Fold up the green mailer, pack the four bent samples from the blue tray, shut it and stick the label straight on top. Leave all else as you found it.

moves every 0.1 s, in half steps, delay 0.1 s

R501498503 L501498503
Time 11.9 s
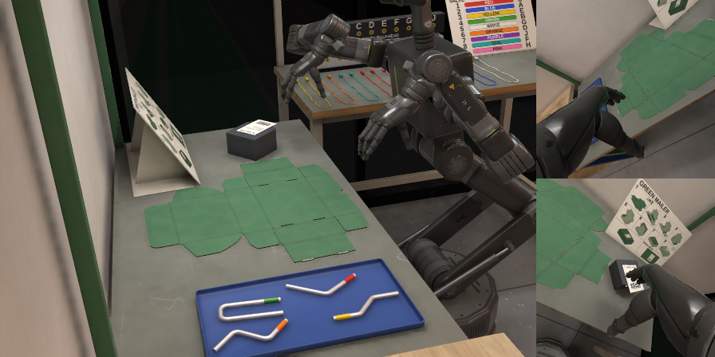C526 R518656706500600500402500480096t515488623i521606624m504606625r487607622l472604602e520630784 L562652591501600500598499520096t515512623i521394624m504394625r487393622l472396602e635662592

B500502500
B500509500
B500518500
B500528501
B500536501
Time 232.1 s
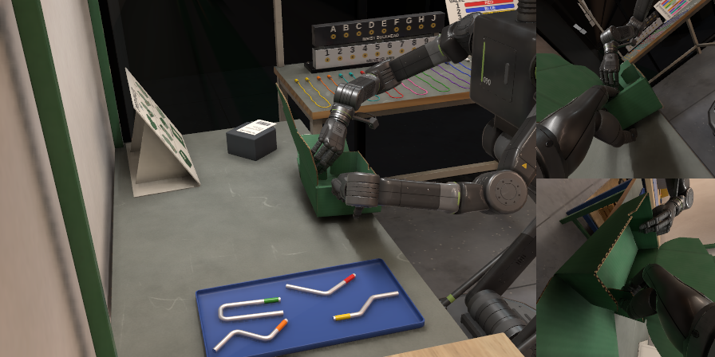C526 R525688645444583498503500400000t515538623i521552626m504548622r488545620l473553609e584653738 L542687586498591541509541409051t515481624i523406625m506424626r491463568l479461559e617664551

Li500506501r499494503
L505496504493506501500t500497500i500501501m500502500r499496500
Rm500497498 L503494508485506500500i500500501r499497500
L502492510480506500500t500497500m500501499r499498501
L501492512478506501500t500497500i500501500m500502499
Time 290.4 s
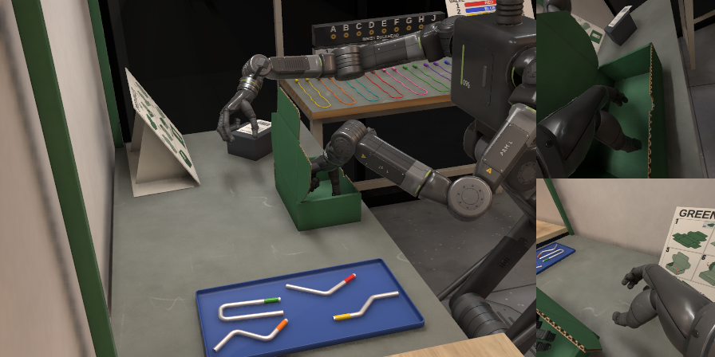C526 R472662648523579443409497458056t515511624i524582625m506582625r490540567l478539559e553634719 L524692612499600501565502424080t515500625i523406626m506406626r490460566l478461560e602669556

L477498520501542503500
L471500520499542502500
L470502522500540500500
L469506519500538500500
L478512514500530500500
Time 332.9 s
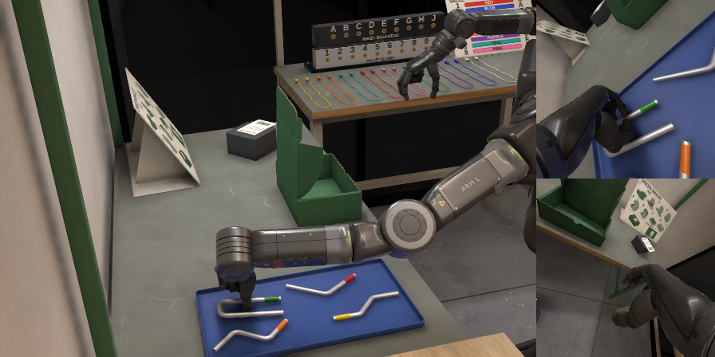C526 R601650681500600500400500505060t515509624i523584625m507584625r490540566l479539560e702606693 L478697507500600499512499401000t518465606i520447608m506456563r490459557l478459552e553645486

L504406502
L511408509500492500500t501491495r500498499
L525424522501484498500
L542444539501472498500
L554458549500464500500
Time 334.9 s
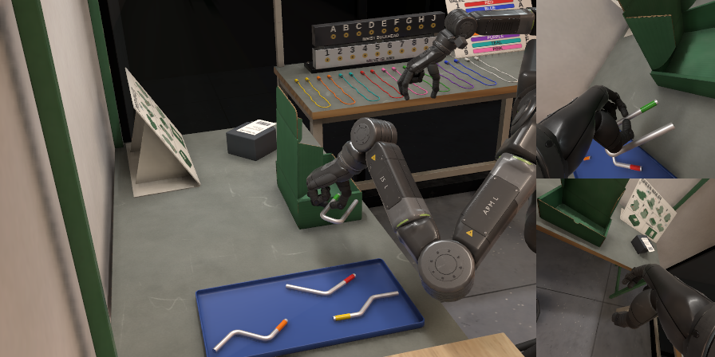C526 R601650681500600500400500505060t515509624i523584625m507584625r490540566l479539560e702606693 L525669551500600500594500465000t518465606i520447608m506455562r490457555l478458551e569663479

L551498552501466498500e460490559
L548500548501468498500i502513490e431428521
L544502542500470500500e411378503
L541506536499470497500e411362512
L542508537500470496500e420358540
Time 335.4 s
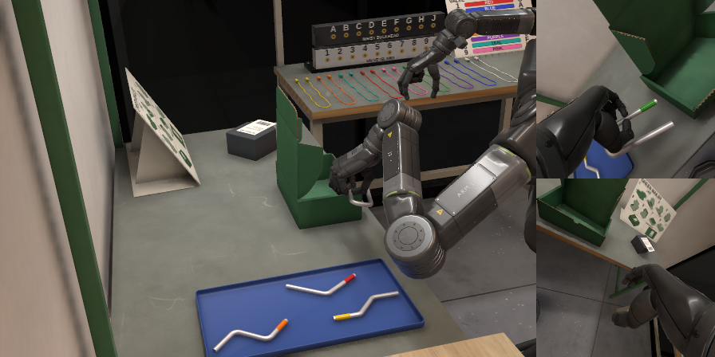C526 R601650681500600500400500505060t515509624i523584625m507584625r490540566l479539560e702606693 L537669564499600500600501494000t518465606i519447608m506455562r490457555l478458551e556654491

L547508541500468496500e431360569
L542506552501468498500e445370596
L519502575501476498500e463394610
L492500595499488497500e480412616
L476500610e492420613
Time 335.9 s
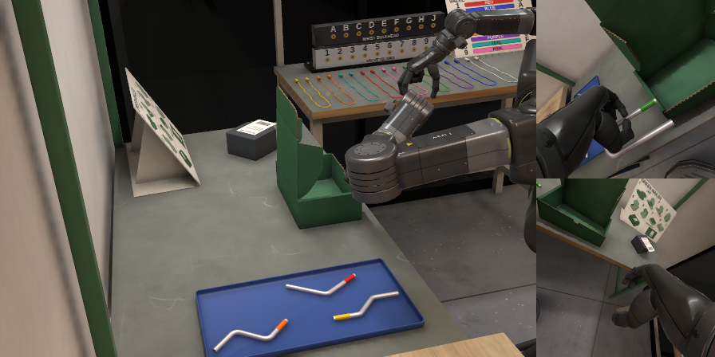C526 R601650681500600500400500505060t515509624i523584625m507584625r490540566l479539560e702606693 L547671576499600500598501519000t518466606i519447608m506455562r490457555l478458551e541623509

L470498614e505424610
L470496614e513448605
L470496614502500501500e519478599
L472500615e524502601
L475498603e526506591
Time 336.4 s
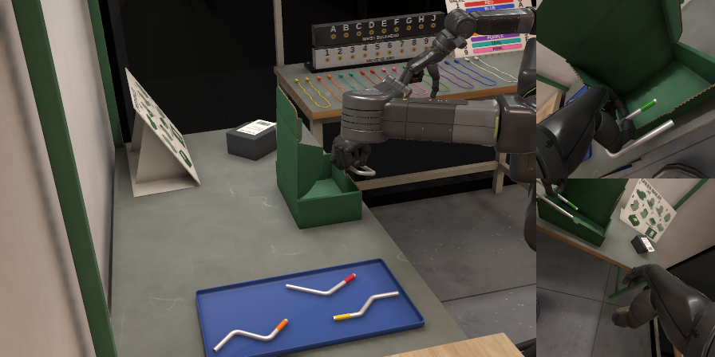C526 R601650681500600500400500505060t515509624i523584625m507584625r490540566l479539560e702606693 L540671604500600499598500521000t518466606i519447608m506455562r490457555l478458551e542608535

L484498563
L494498522
hold
Lt500491496
hold
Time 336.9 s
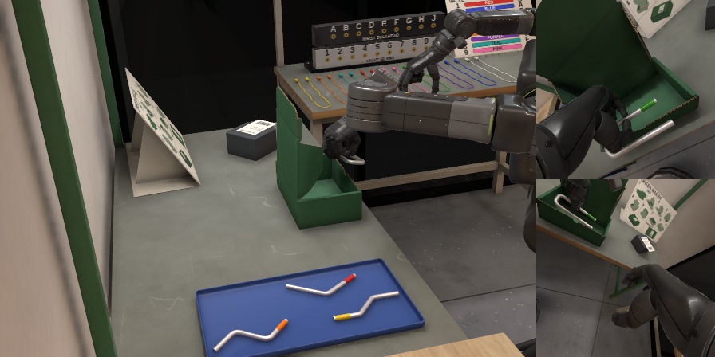C526 R601650681500600500400500505060t515509624i523584625m507584625r490540566l479539560e702607693 L536671618500600499598500521000t518466606i519447608m506455562r490457555l478458551e546609547

hold
L466506493
L430514485
L404522478
L409526478
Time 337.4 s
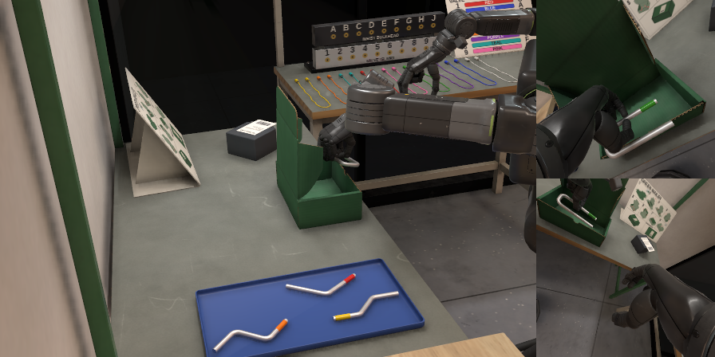C526 R601650681500600500400500505060t515509624i523584625m507584625r490540566l479539560e702607693 L530672617500600500598500520000t518466606i519447608m506455562r490457555l478458551e545610545

L431546484e497522488
L455568488e501534498
L483582494e504544506
L495582498i503514489e507546510
L501570498
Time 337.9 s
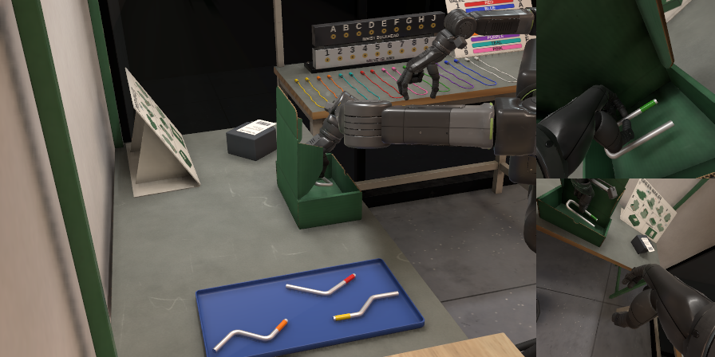C526 R601650681500600500400500505060t515509624i523584625m507584625r490540566l479539560e702606693 L515686614500600499598500520000t518466606i519447608m506455562r490457555l478458551e544617542

L501554498502500501500
L501532498
hold
hold
hold
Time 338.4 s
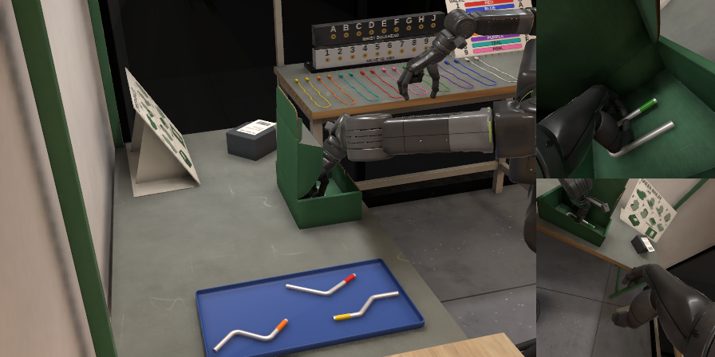C526 R601650681500600500400500505060t515509624i523584625m507584625r490540566l479539560e702606693 L515698614500600500598500520000t518466606i519447608m506455562r490457555l478458551e545624544

hold
hold
L502498496
L502498495
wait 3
L499500497
L499504497
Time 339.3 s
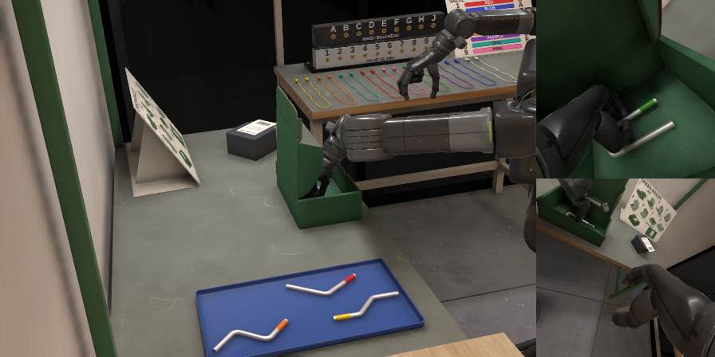C526 R601650681500600500400500505060t515509624i523584625m507584625r490540566l479539560e702606693 L516698614500600500598500520000t518466607i519448608m506455562r490457555l478458551e545624543

L499506497
L501508498
L501508498
L501510498
L499508497
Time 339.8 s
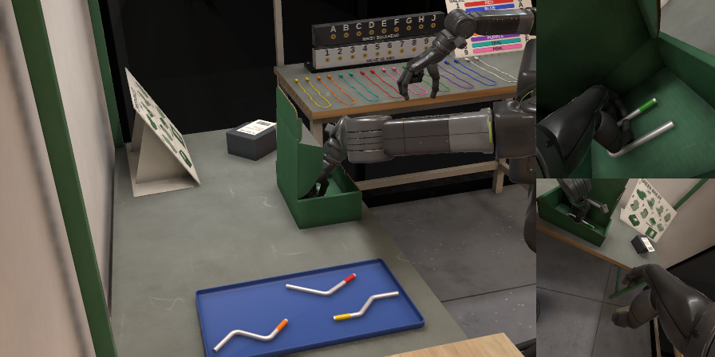C526 R601650681500600500400500505060t515509624i523584625m507584625r490540566l479539560e702606693 L515699614500600500598500520000t518466606i519447608m506455562r490457555l478458551e545625543

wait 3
L501498498
hold
hold
Lt500492497
hold
Lt500494498i502511491
Lt500498499i501505497
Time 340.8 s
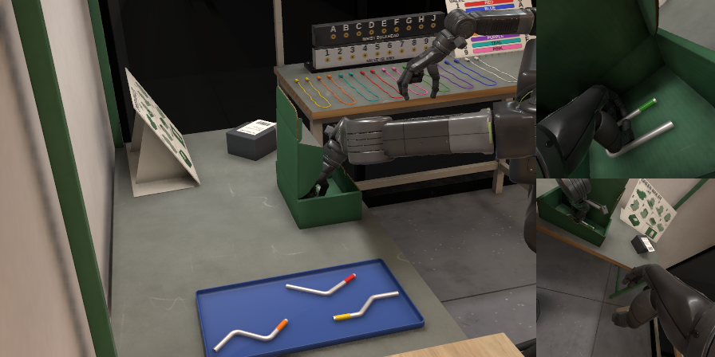C526 R601650681500600500400500505060t515509624i523584625m507584625r490540566l479539560e702606693 L515700614500600500598500520000t518466606i519447608m506455562r490457555l478458551e546626544

Lt500501500i500499500
hold
Lt500502500i500498500
Lt500503500i500498499
Lt500506501i499494499m500500501r500501501l500500501
Lt500505500i499493499m500501505r500502504l500502504
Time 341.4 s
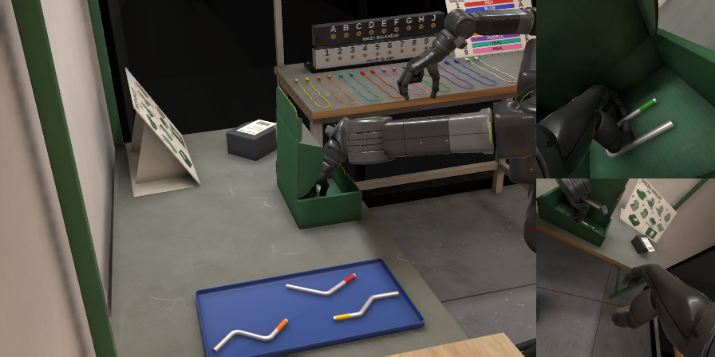C526 R601650681500600500400500505060t515509624i523584625m507584625r490540566l479539560e702606693 L515700614500600500598500520003t518468606i520445608m506455562r490457555l478458551e546626544

Li499495500m500502507l501502505
Lm500502508r500502506l500501503
Lm500500506r500501504l501502503
Li499499500m500500504r500500504l501502503
Lr500500502l501501503
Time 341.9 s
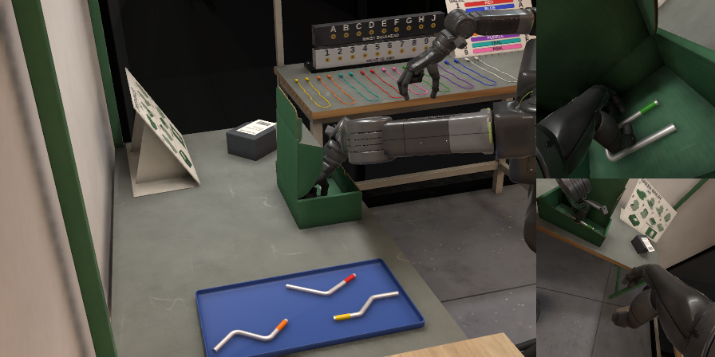C526 R601650681500600500400500505060t515509624i523584625m507584625r490540566l479539560e702606693 L515701614500600500598500520010t518473606i518438608m506457572r490460562l478460556e546626544

Lm500500502r500500502
Lt500500501r500500502l500500501
Ll500500501
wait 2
Lt500499500
hold
Li500501500
hold
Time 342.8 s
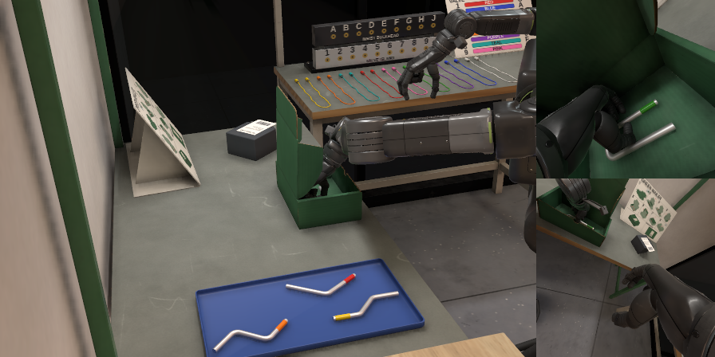C526 R601650681500600500400500505060t515509624i523584625m507584625r490540566l479539560e702606693 L515700614500600500598500520010t517472607i518438608m506457574r490459566l479461559e546626544

hold
Lt500500499
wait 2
L501486498t499504501i500496500
L501466498t499505501
L498430499t499503500
L501402498t500499500i499498500
L512388499t501496500e492438494
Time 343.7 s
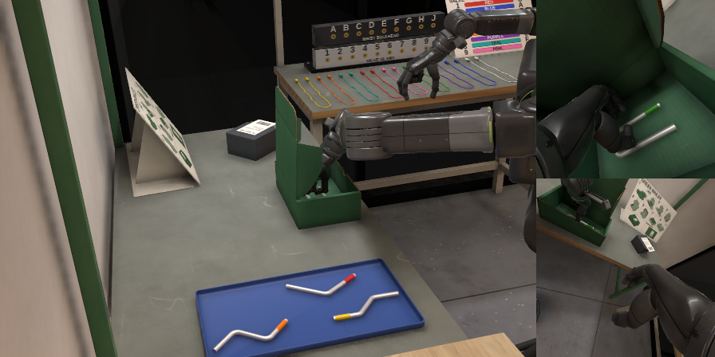C526 R601650681500600500400500505060t515509624i523584625m507584625r490540566l479539560e702606693 L515692614500600500598500520015t516476607i518435608m506457575r490459566l479461559e545623543

L529398498498500499500e495440496
L564424501e500454504
L591448498i500501500e502472505
L599468481500492500500e501486503
L587478459500482500500e499492497
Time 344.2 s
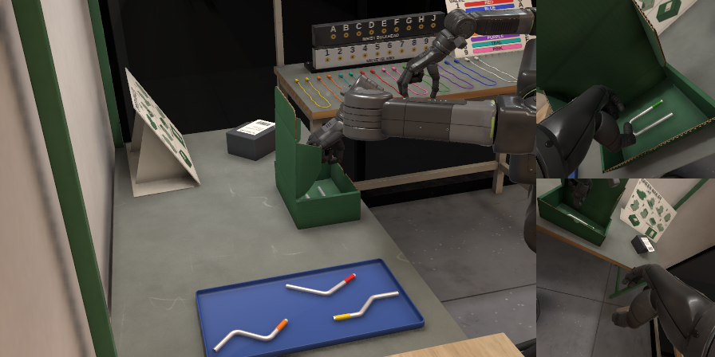C526 R601650681500600500400500505060t515509624i523584625m507584625r490540566l479539560e702606693 L528672614500600500598500520012t517472607i517434608m506457575r490459566l479461559e544611541

L568488432498470499500e496484485
L554494410499464497500e495464473
L540498393499464497500e495440458
L531500384498468499500e499424449
L526498380498470499500e501432441
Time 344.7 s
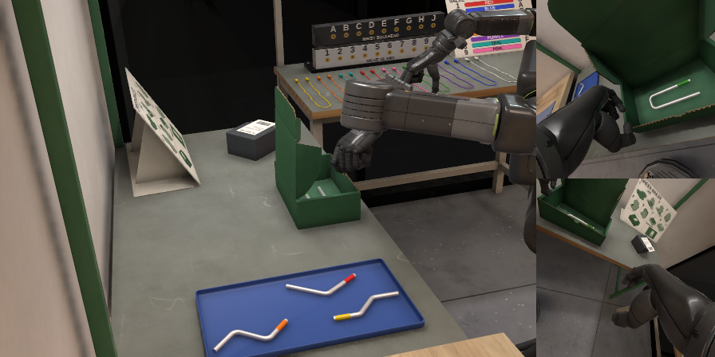C526 R601650681500600500400500505060t515509624i523584625m507584625r490540566l479539560e702607693 L543670595500600500590500544011t518472607i517434608m506457575r490459566l479461559e542604535

L523502378498470499500e499450431
L500496384501474498500e503460422
L473494391501478498500e505466408
L449494395499480497500
L437490398498482499500
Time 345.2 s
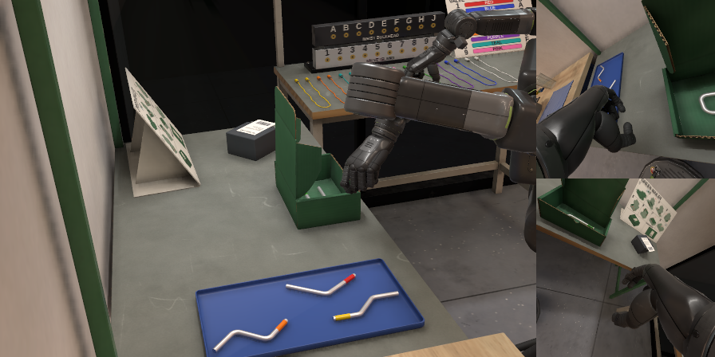C526 R601650681500600500400500505060t515509624i523584625m507584625r490540566l479539560e702606693 L543670567500600500579500562011t518472607i517434608m506457575r490459566l479461559e543591517

L430490402498484499500
L429494401500486500500
L429498401500484500500
L428498399499484502500
L427498400499484502500
